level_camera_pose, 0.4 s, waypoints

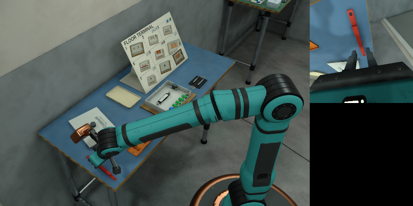R -225 961 677, -33 90 28, -65 0 -76, 28. Camera 1010, 0 69 73, 100 0 0
R444740419467590528435500424028

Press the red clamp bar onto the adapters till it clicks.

R444742419
